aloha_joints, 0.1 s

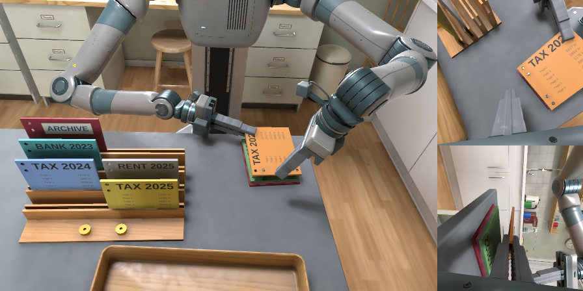R joints 37 38 -67 126 -143 17 -71, 488 79 862, 31 94 -11, 14 7 99, 5. L joints 82 33 -70 83 98 -90 114, 675 130 914, -7 -37 -93, -91 41 -10, 0. Torso joints 609. Base. Camera 1159 -49 1479, -71 4 -71, 1 100 5
[1.423, 0.574, -1.224, 1.450, 1.712, -1.572, 1.995, 0.00, 0.653, 0.670, -1.177, 2.199, -2.491, 0.300, -1.245, 0.04, 0.609, 0.000, 0.000, 0.000]

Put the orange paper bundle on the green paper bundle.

[1.423, 0.574, -1.224, 1.450, 1.712, -1.572, 1.995, 0.00, 0.657, 0.670, -1.180, 2.198, -2.485, 0.307, -1.241, 0.00, 0.609, 0.000, 0.000, 0.000]
